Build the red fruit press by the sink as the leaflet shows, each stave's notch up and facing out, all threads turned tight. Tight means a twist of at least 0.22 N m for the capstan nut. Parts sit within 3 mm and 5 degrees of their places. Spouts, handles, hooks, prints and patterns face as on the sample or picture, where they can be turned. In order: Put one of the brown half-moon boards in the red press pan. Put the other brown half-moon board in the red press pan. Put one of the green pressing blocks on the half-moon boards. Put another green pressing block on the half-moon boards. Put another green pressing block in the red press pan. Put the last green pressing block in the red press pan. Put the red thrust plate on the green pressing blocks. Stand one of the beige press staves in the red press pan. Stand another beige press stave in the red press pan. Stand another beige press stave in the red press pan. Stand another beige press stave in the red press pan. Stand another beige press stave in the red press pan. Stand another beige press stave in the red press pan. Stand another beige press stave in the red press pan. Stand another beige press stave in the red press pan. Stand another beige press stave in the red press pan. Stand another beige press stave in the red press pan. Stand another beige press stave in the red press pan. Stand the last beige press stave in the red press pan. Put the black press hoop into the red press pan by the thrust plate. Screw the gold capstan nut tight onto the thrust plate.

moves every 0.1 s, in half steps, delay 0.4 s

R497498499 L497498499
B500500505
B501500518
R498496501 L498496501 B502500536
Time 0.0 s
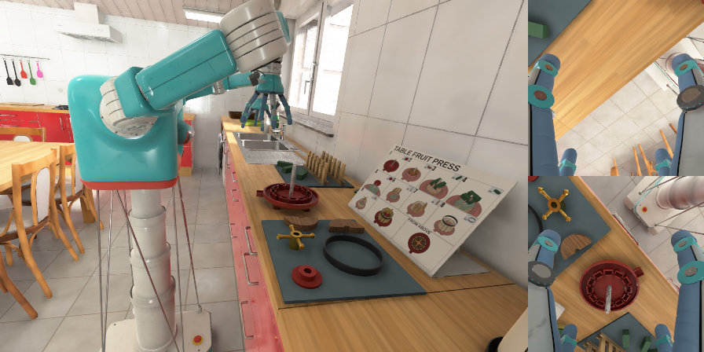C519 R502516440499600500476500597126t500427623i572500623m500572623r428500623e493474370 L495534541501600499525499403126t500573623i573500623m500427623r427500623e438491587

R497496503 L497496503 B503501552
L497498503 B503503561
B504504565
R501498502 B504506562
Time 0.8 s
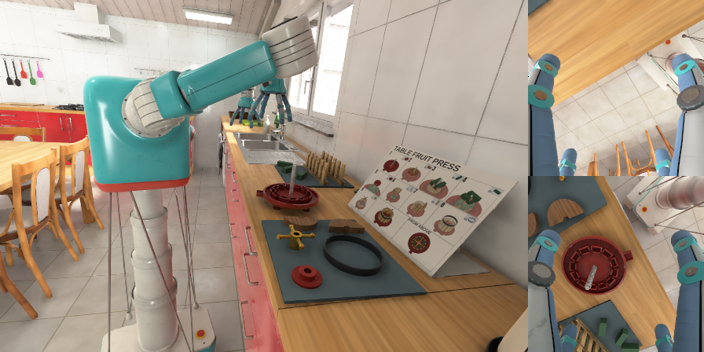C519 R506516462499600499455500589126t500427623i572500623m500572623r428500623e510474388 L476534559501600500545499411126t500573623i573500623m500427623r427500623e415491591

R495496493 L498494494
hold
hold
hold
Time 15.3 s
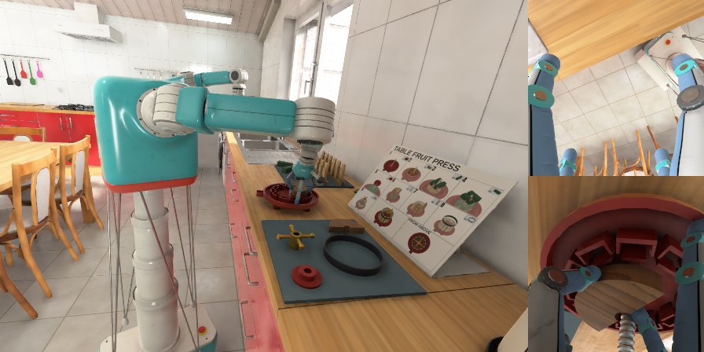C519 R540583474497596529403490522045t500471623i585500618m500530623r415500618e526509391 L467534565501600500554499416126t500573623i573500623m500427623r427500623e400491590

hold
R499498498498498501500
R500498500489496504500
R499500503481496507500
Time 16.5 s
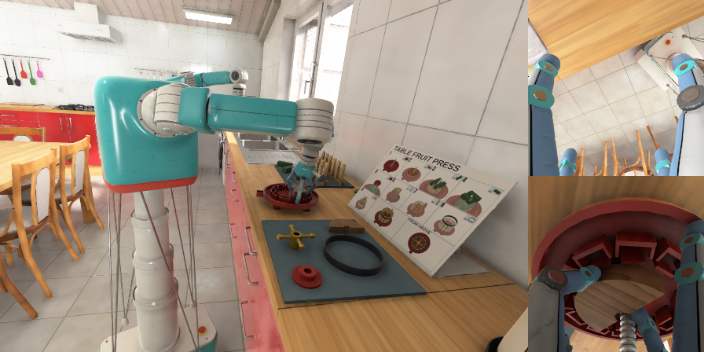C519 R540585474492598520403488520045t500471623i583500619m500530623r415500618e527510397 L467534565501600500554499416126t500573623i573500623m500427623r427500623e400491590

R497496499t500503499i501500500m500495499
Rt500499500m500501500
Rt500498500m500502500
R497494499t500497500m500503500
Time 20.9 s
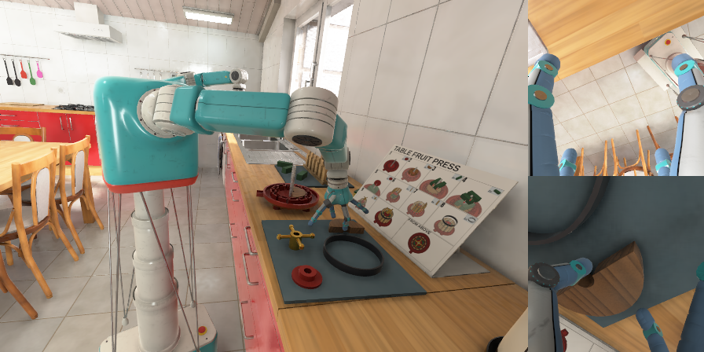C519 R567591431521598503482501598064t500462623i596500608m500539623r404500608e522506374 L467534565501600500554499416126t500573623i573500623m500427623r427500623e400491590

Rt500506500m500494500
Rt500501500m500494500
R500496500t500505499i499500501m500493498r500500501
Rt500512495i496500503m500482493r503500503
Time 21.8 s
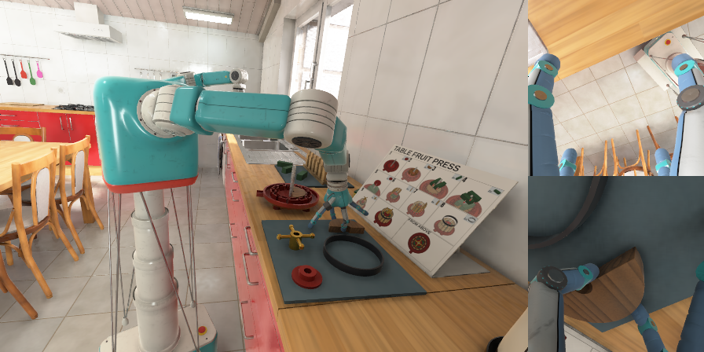C519 R567593431521598503482501598047t500469624i596500609m500530623r404500608e522507374 L467534565501600500554499416126t500573623i573500623m500427623r427500623e400491590

R440442522496452500500i494500504r506500503
R416456531496432500500i494500504r506500503
R399476537493418498500i494500503r506500503
R394484541492410496500i494500503r505500503e497484499
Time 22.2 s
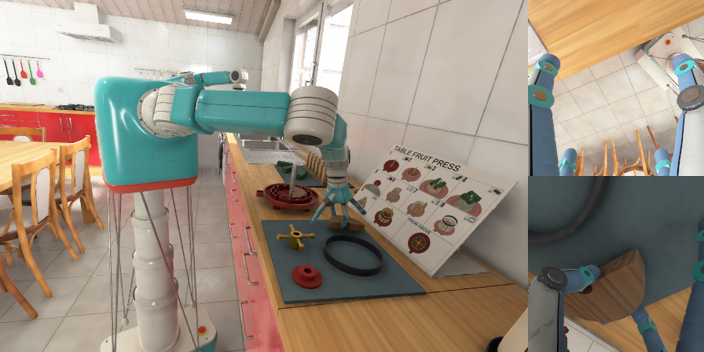C519 R566588431521598503481501598045t500471623i590500614m500530623r413500616e521505373 L467534565501600500554499416126t500573623i573500623m500427623r427500623e400491590

R394486541495408498500i494500503r504500502e500486506
R393488544497408497500r504500502e503492509
R396490547496410495500i496500502e510498522
R413490560496418495500e519502546
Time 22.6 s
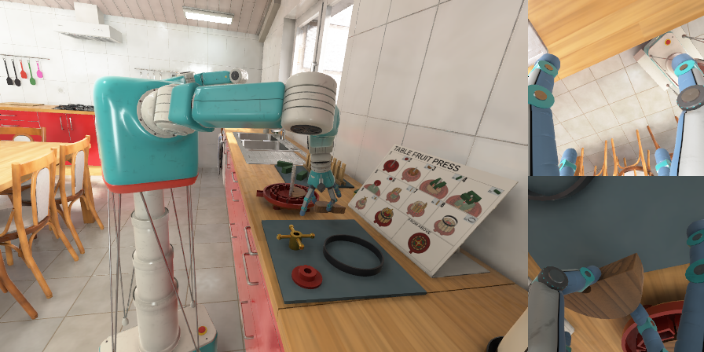C519 R550580438519598509439505579044t500472623i583500618m500529623r419500619e519500369 L467534565501600500554499416126t500573623i573500623m500427623r427500623e400491590

R432492574497428497500e525506568
R457496586499450498500e525510580
R482498590501474497500
R501502578502490499500
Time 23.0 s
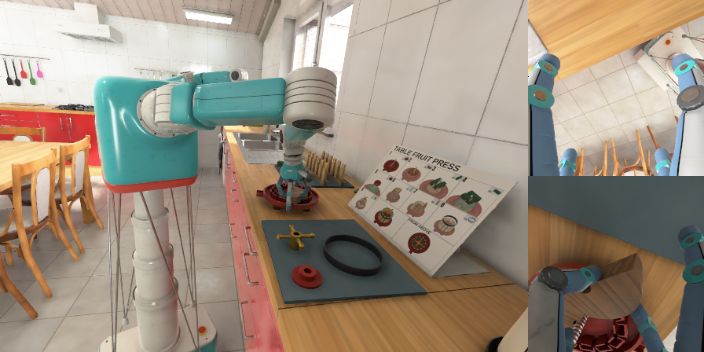C519 R527578447513598516403509523044t500472623i577500621m500529623r424500621e520498372 L467533565501600500554499416126t500573623i573500623m500427623r427500623e400491590

R515502565
R525500538500500500500
R530500517
R518500504
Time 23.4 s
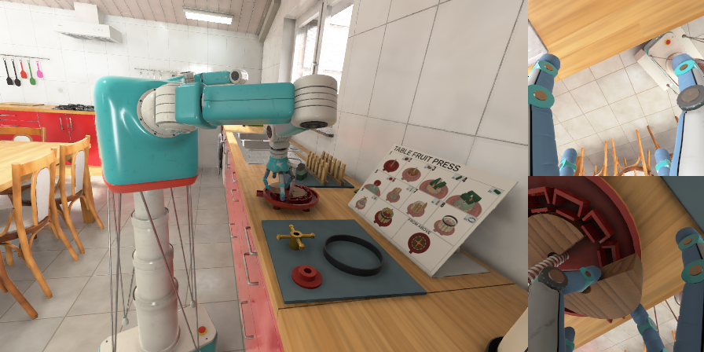C519 R517577465508598519402511484044t500472623i576500621m500529623r424500622e525500388 L467534565500600500554499416126t500573623i573500623m500427623r427500623e400491590

hold
R499496498
hold
hold
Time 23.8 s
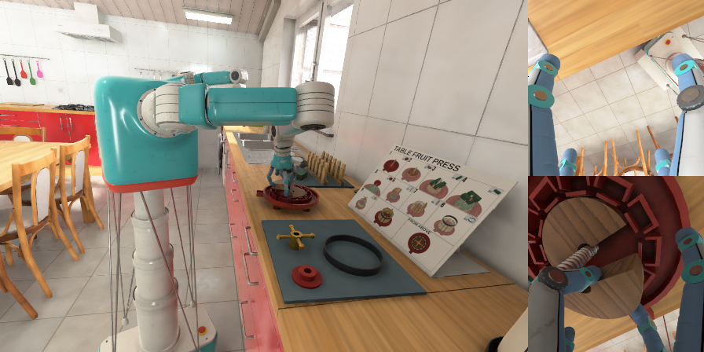C519 R522578475508598519402511483044t500472623i576500621m500529623r424500622e527502397 L467534565501600500554499416126t500573623i573500623m500427623r427500623e400491590

R503496497503498501500
R508496497504494500500
R511498496504492500500
R511498494505492502500
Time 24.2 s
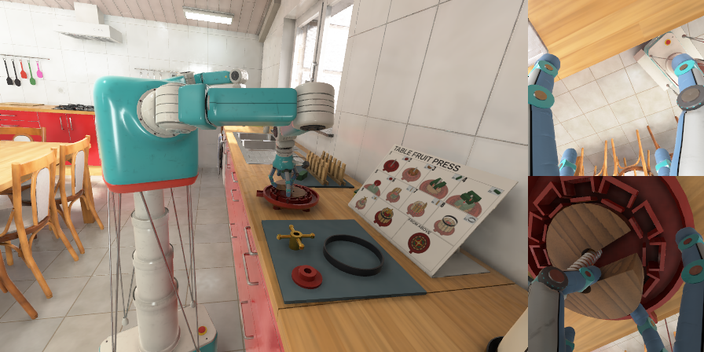C519 R523578475508598519402511483044t500472623i576500621m500529623r424500622e527502397 L467534565501600500554499416126t500573623i573500623m500427623r427500623e400491590

R509498495505492502500
R503502497
R500506500
R498508501
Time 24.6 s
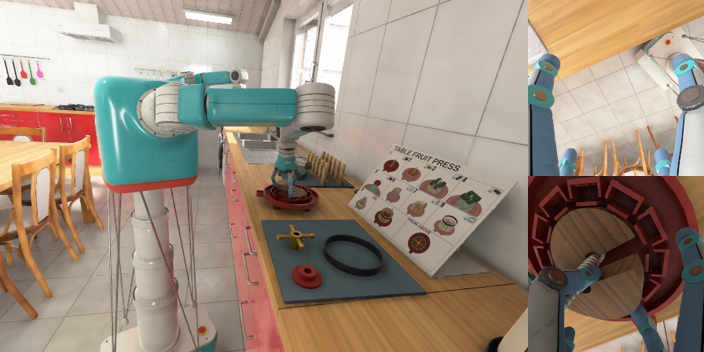C519 R525579474506597522403511479044t500472623i576500621m500529623r424500622e526502395 L467534565501600500554499416126t500573623i573500623m500427623r427500623e400491590

R499508498
R499508498
R497510499
R497510499
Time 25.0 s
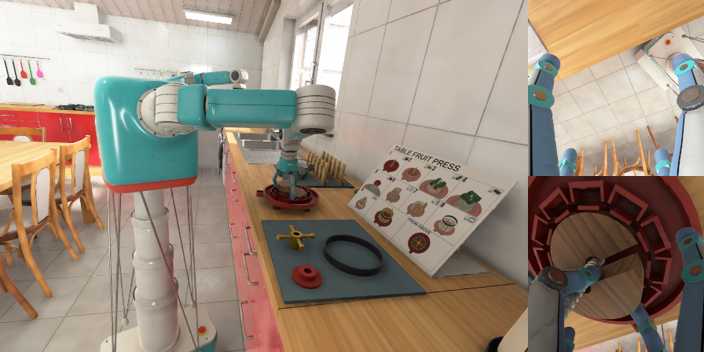C519 R526580474505597524403510476044t500472623i576500621m500529623r424500622e526503393 L467534565501600500554499416126t500573623i573500623m500427623r427500623e400491590

R497508499
R499508498
R499506498
hold
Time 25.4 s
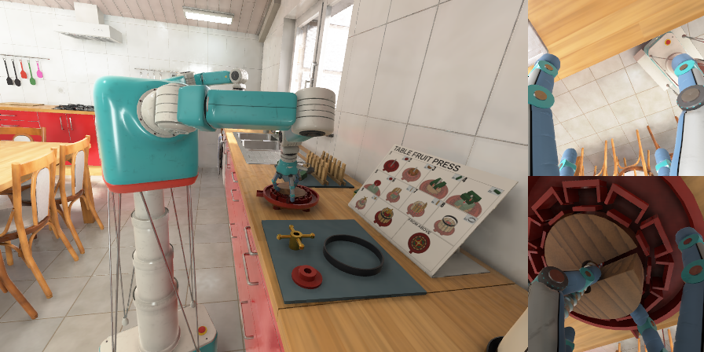C519 R526583474505597524403510476044t500472623i576500621m500529623r424500622e526505393 L467534565501600500554499416126t500573623i573500623m500427623r427500623e400491590

hold
Rt500511496m500483494
Rt500502499m500497499
Rt500499500m500501500
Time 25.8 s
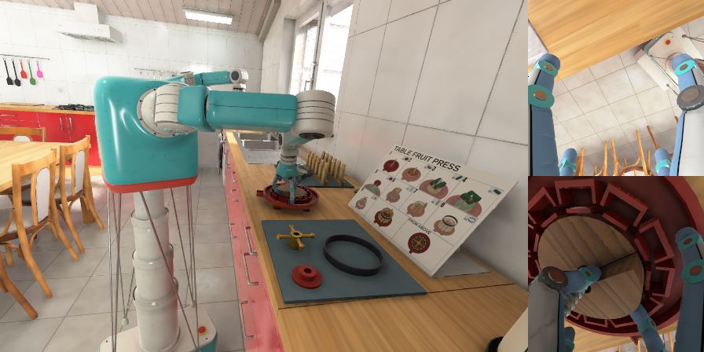C519 R526584474505597524403510476044t500472623i576500621m500529623r424500622e527506394 L467534565501600500554499416126t500573623i573500623m500427623r427500623e400491590

Rt500498500m500503500
R497494499t500497500m500504500
R497490499t500494500i504500498m500507500r496500498
R498472501t500494500i512500494m500507500r489500494
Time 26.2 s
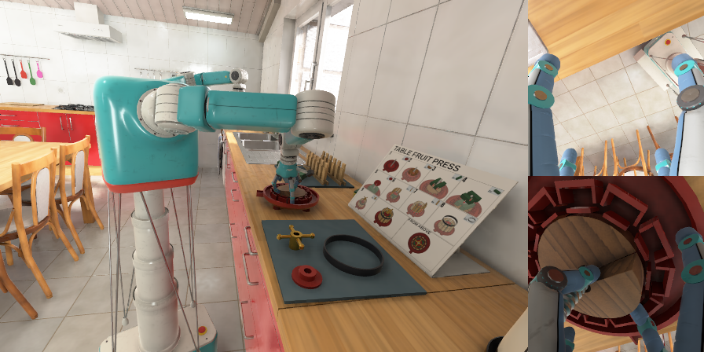C519 R526584474505597524403510476046t500470623i576500621m500529623r424500622e527506394 L467534565501600500554499416126t500573623i573500623m500427623r427500623e400491590

R499452498i514500492r488500494
R496432495498500501500i511500493r489500493e495458487
R492420490496500501500i510500493m500501500r489500492e493452488
R487414481492500501500i508500494e491450486
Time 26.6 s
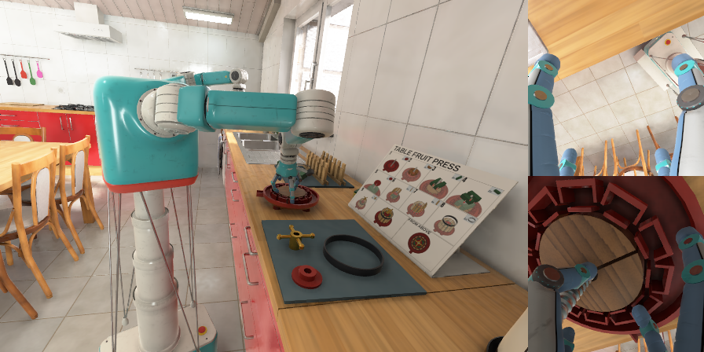C519 R526583474505597524403510476055t500465623i577500621m500534623r423500621e527506394 L467534565501600500554499416126t500573623i573500623m500427623r427500623e400491590

R481412473488500502500r493500495
R471410462482500504500
R465406451478500504500i501500499
R460414442478500504500
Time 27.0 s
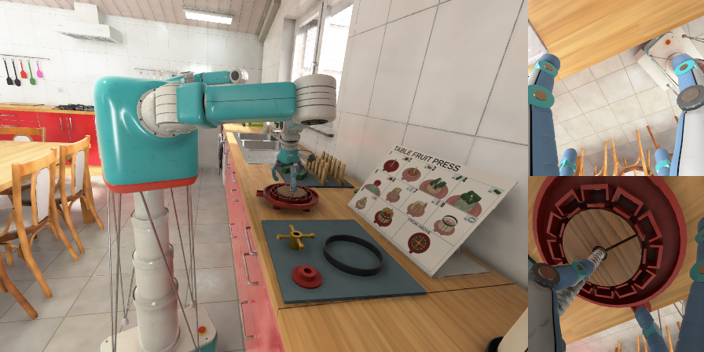C519 R525569473504597522403510476062t500463623i592500612m500538623r409500613e526498391 L467533565501600500554499416126t500573623i573500623m500427623r427500623e400491590

R461424440482502504500r498500498
R470444454486502503500i501500499r498500498
R480462469
R488480485496500501500
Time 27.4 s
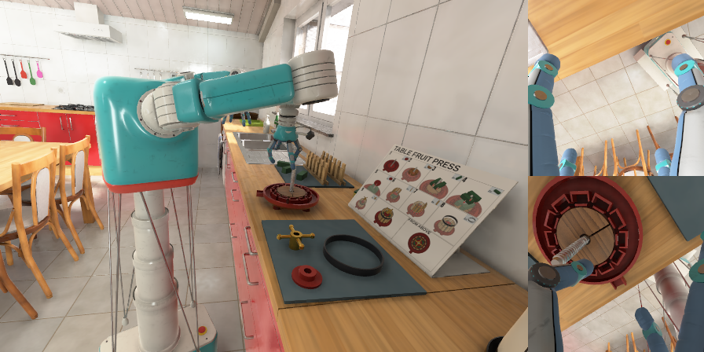C519 R519550464502600509403504475062t500462623i596500609m500538623r405500610e523487388 L467534565501600500554499416126t500573623i573500623m500427623r427500623e400491590

Re496490500
hold
hold
hold
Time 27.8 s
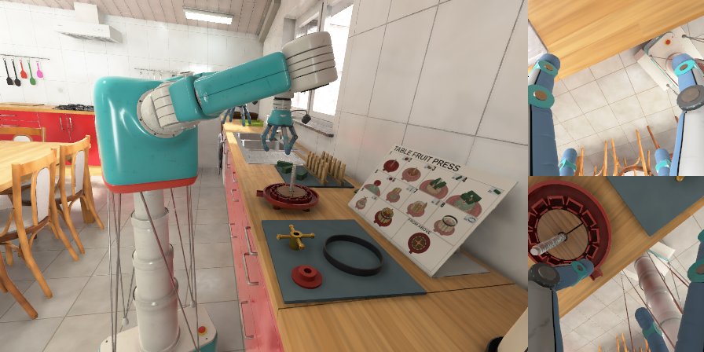C519 R513539455500600501403501476062t500462623i595500610m500538623r405500610e519481383 L467534565501600500554499416126t500573623i573500623m500427623r427500623e400491590

B500500497
B500500492
B500500486
B499500479
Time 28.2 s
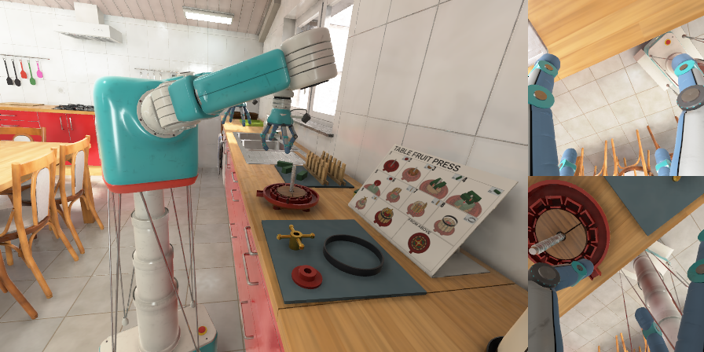C519 R513539455500600500403500476062t500462623i595500610m500538623r405500610e519480382 L467534565501600500554499416126t500573623i573500623m500427623r427500623e400491590

R497496497 B499499474
L499496496 B499498469
B500497465
B499496460
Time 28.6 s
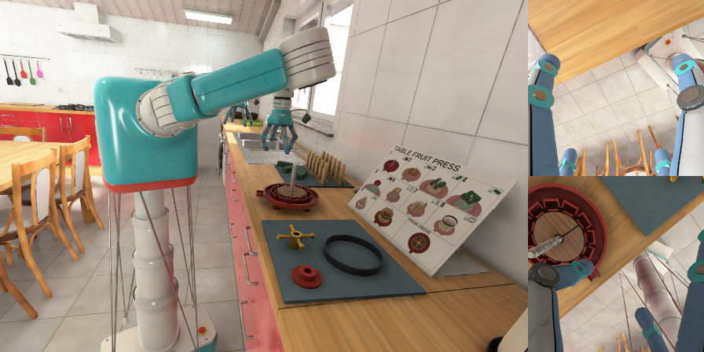C519 R513539452500600500402500478062t500462623i595500610m500538623r405500610e517480381 L470534564501600500552499415126t500573623i573500623m500427623r427500623e402491591

R502498499 B499495455
B499493449
L499498498 B499492445
B498490443
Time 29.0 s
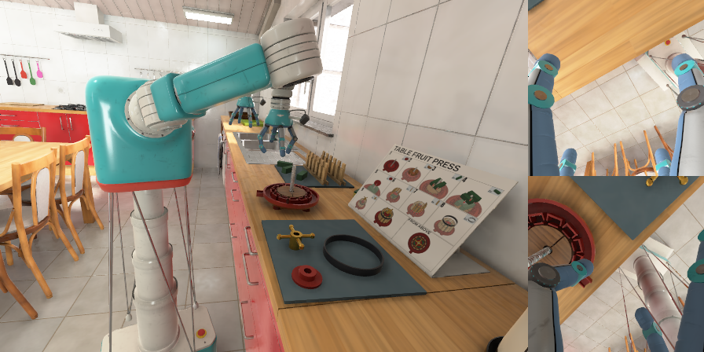C519 R511539443500600501401500488062t500462623i595500610m500538623r405500610e510480372 L479533557501600500544499410126t500573623i573500623m500427623r427500623e413491591

R499498498 B498488438
B498486434
R499498498 L499496498 B497484432
B497482430
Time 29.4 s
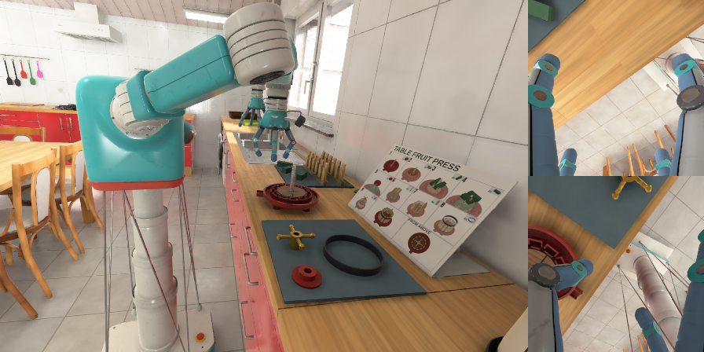C519 R508539428500600501400500503062t500462623i595500610m500538623r405500610e496480358 L493533546501600500530499404126t500573623i573500623m500427623r427500623e432491589

L500498500 B497480424
R499498498 B498477421
B498475419
L499498498 B499472416
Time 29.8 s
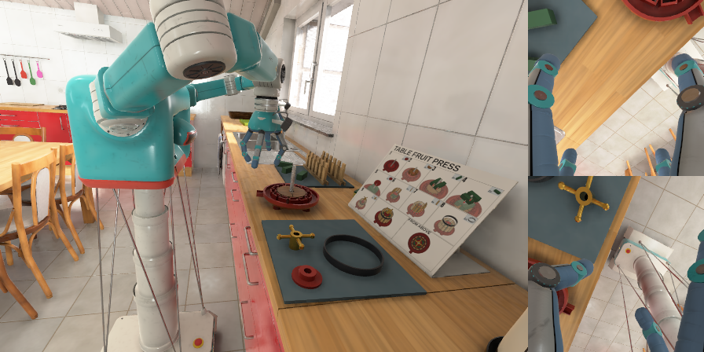C519 R499539410500600501402500522062t500462623i595500610m500538623r405500610e475480344 L508533529500600499511499401126t500573623i573500623m500427623r427500623e456491583

B500470415
B502467411
R499498498 B504465413
B505462422
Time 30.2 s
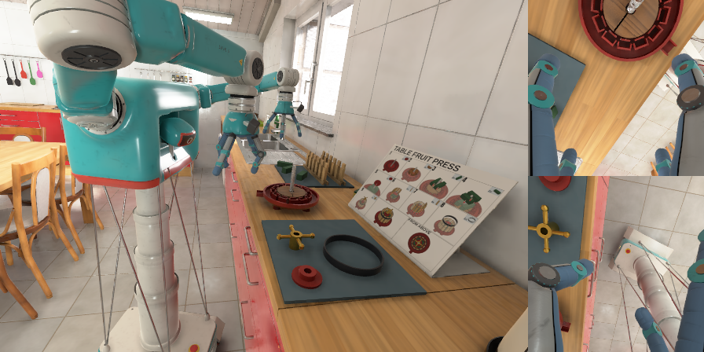C519 R485539391500600501410500544062t500462623i595500610m500538623r405500610e446480333 L521534505500600499488499401126t500573623i573500623m500427623r427500623e483491570

B505459435
B504457438
B503454438
B502451437
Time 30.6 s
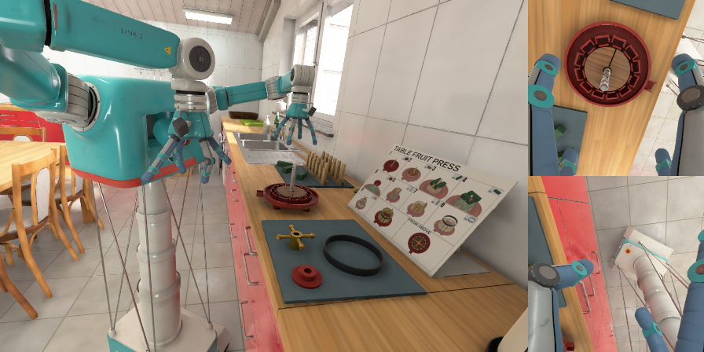C519 R462539371500600501427500568062t500462623i595500610m500538623r405500610e409480327 L529533470500600499459499409126t500573623i573500623m500427623r427500623e511491544

R499498498 B502449435
B502446439
B502443443
B501441446
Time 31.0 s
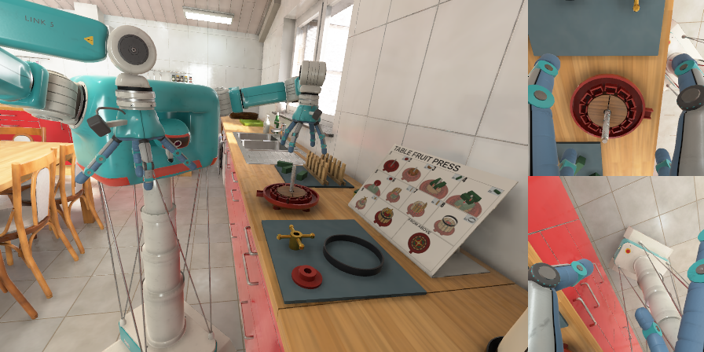C519 R442539361500600500446500584062t500462623i595500610m500538623r405500610e379480331 L531534440500600499438499421126t500573623i573500623m500427623r427500623e531491516

B501439447
B501436451
B500434454
L500498500 B499431458
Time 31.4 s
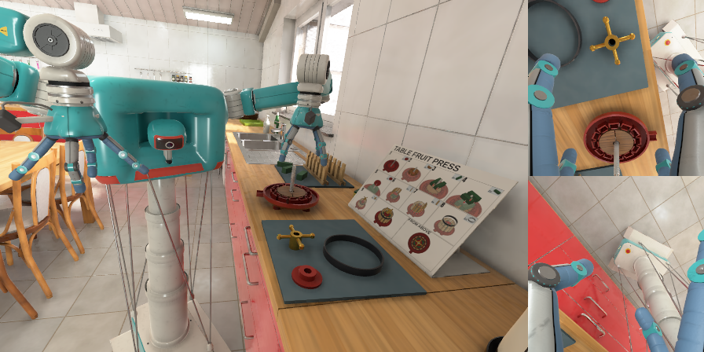C519 R420539355501600500467500594062t500462623i595500610m500538623r405500610e351480342 L525533411500600499421499438126t500573623i573500623m500427623r427500623e544491484

B499429462
B499427467
B499425470
B499423475
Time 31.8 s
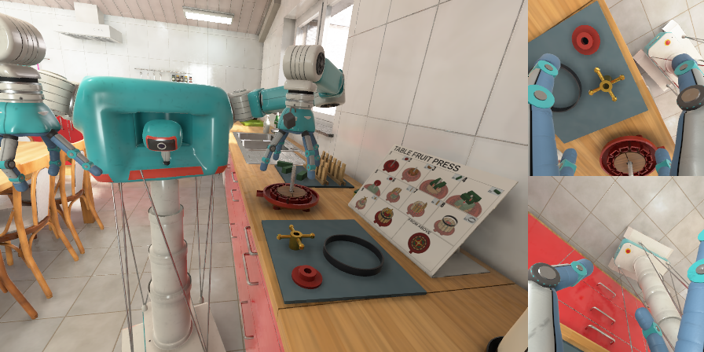C519 R401539354501600500487500599062t500462623i595500610m500538623r405500610e330480355 L515534387500600500410499456126t500573623i573500623m500427623r427500623e549491455

R500498500 B498421480
B497420485
B497418490
B497417496
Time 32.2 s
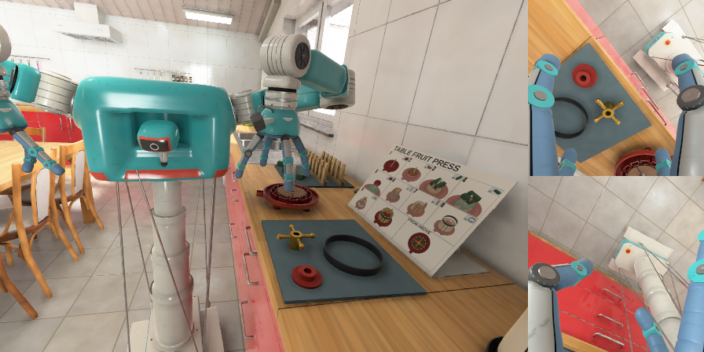C519 R386539356501600500503500600062t500462623i595500610m500538623r405500610e316480368 L505533370500600500404499471126t500573623i573500623m500427623r427500623e548491430

B496415502
L502496506 B495415502
B493417477
L495496504
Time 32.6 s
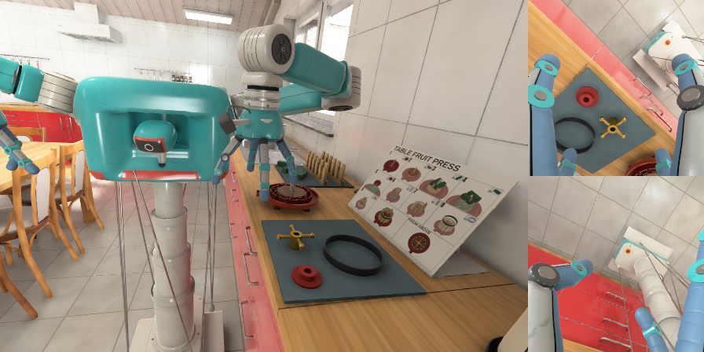C519 R377539357501600500513500599062t500462623i595500610m500538623r405500610e308480378 L497534359499600500402499481126t500573623i573500623m500427623r427500623e546491414

B490418475
B480417501
B463418497
B450423476
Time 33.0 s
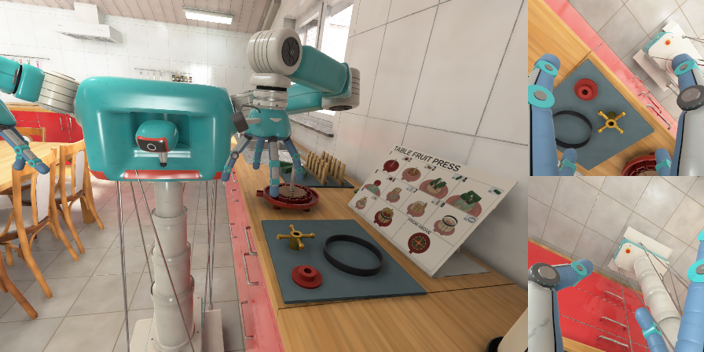C519 R379539358500600500511500599062t500462623i595500610m500538623r405500610e311480375 L499533363499600499402499478126t500573623i573500623m500427623r427500623e547491420

B443424475
B438425475
B439426475
B442427475
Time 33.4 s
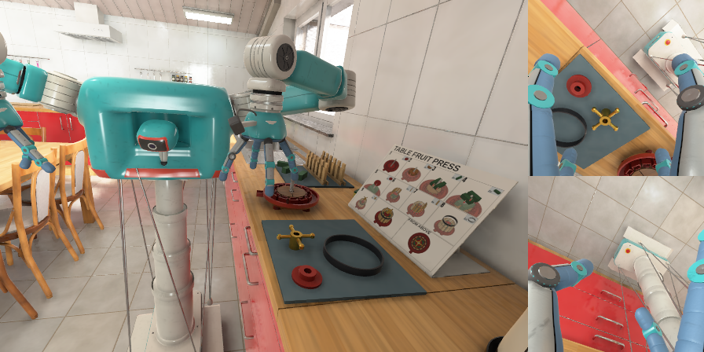C519 R379540365500600501509499600062t500462623i595500610m500538623r405500610e308480383 L498535373499600500403499476126t500573623i573500623m500427623r427500623e544491428

B449428475
B459428475
B473429475
B487429476
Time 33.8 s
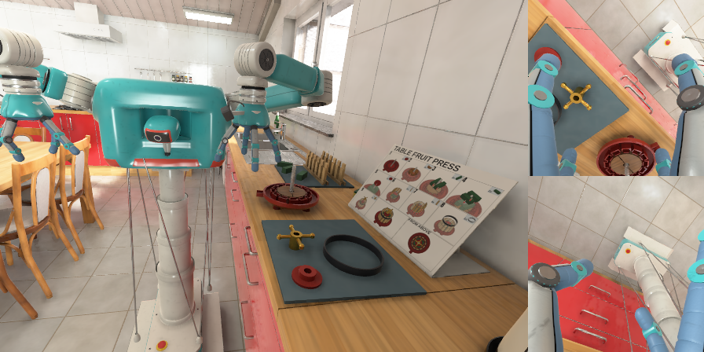C519 R372539391500600500509500600062t500462623i595500610m500538623r405500610e302480407 L491534398499600500403499476126t500573623i573500623m500427623r427500623e538491451

B495429484
B499429507
R499498503 L500496504 B501427548
R509494507 L510496511 B499428567
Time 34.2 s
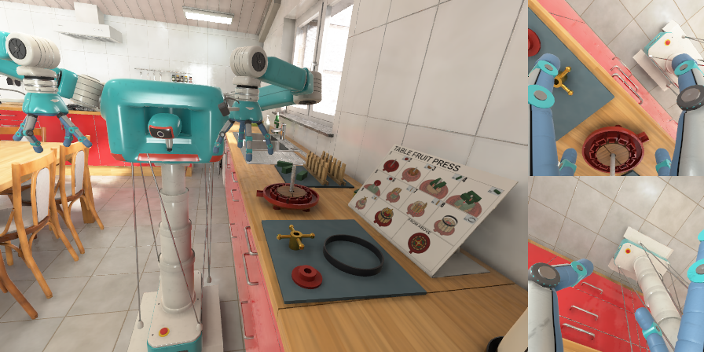C519 R368539406501600499509500600062t500462623i595500610m500538623r405500610e298480423 L487533413500600499403499477126t500573623i573500623m500427623r427500623e534491467

B495433549
R496498500 B496437539
B499438548
B499439570
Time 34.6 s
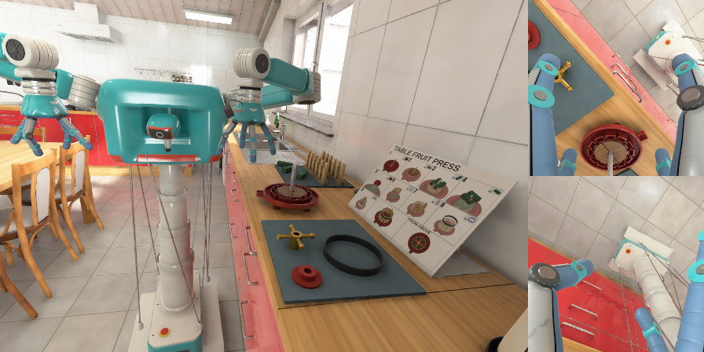C519 R375539401501600500501500600062t500462623i595500610m500538623r405500610e301480419 L493533418500600500405500469126t500573623i573500623m500427623r427500623e535491471

R507498502500498500500 L508498504 B498439592
B492444568
B491452523
L488496492 B494454512
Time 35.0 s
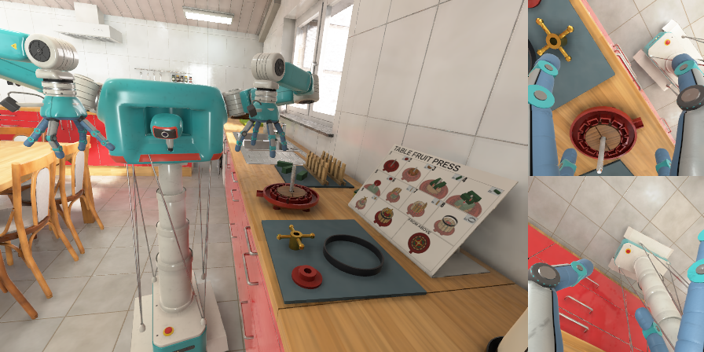C519 R386539399501600500490500600062t500462623i595500610m500538623r405500610e311480407 L501533429500600500409500459126t500573623i573500623m500427623r427500623e537491490

R498500494 B496455508
hold
hold
hold
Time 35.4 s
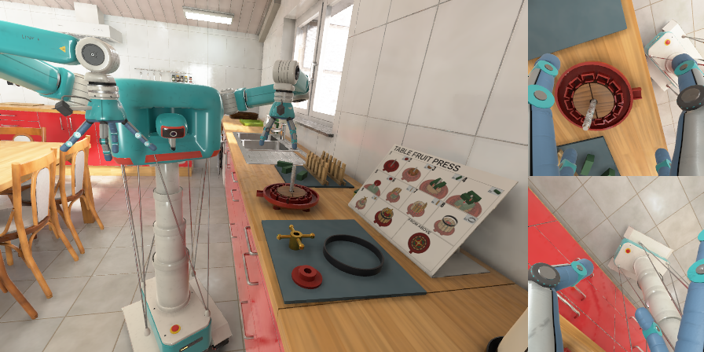C519 R407539400501600500467500594062t500462623i595500610m500538623r405500610e336480388 L512533456500600499421499439126t500573623i573500623m500427623r427500623e533491525

hold
hold
hold
hold
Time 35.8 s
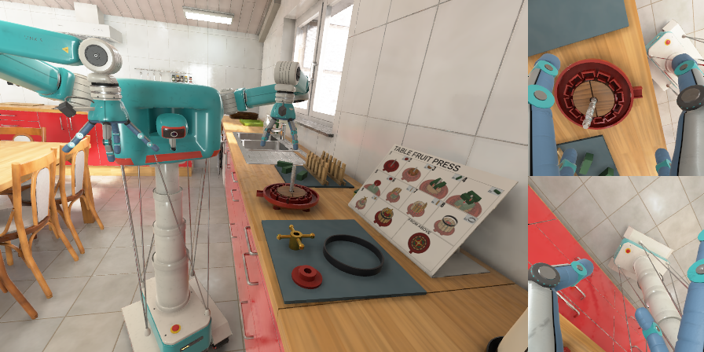C519 R409539400501600500466500594062t500462623i595500610m500538623r405500610e337480387 L514533458500600499422499438126t500573623i573500623m500427623r427500623e532491527

hold
hold
hold
L506502515t500495500i495500500m500505500r505500500 B500500500
